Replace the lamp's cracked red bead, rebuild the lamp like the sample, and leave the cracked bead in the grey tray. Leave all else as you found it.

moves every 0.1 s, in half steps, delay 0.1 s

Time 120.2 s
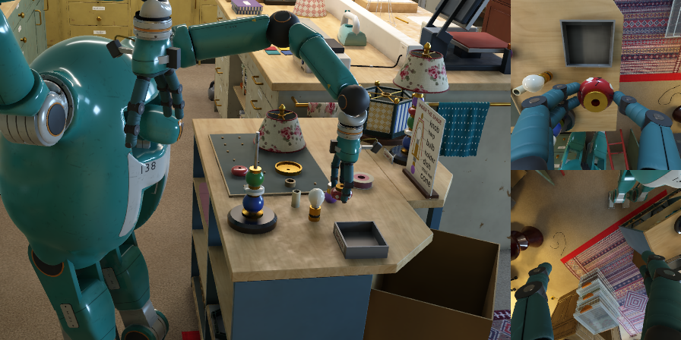C525 R464600510500600500534500594127t500425646i512574647m488574647e390547511 L569682615499600500509500400045t500533646i512470647m488470647e526597671

L572574535500492498500
L565570532500492498500
L556560526498494498500
L536546516498496500500
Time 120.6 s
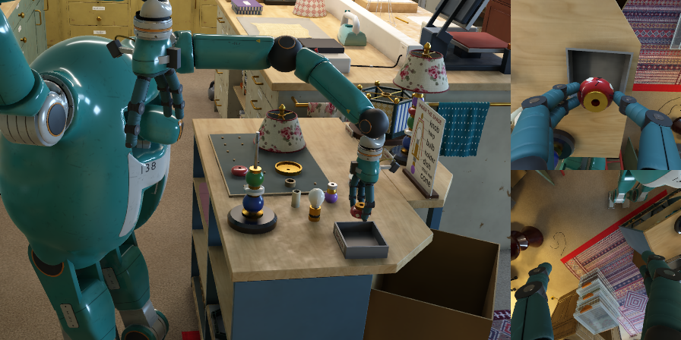C525 R464600510500600500534500594127t500425646i512574647m488574647e390547511 L581696622500600500514500401045t500533646i512470647m488470647e527608666

L517534508500496500500
L506518501
hold
L500500500500500498500
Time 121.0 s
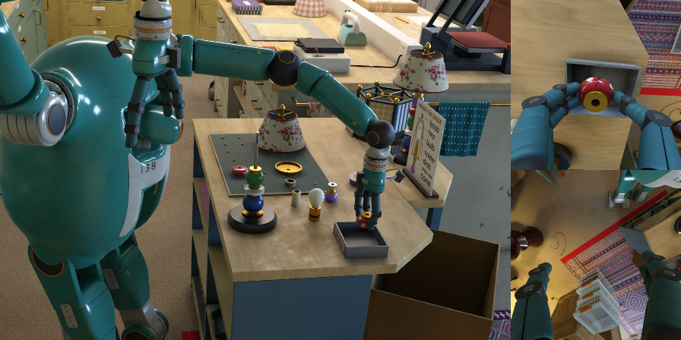C525 R464599510500600500534500594127t500425646i512574647m488574647e390547511 L585702623500600500516500401045t500533646i512470647m488470647e527617662

L498500500t500485497i500511498m500511497
hold
hold
hold
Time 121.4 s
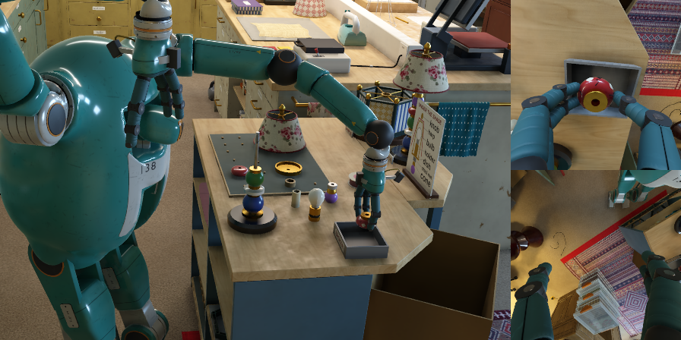C525 R464600510500600500534500594127t500425646i512574647m488574647e390547511 L585702623500600500516500401045t500533646i512470647m488470646e527616663

L496506491500504500500
L491516484500508500500
L491532486500508500500
L495540493
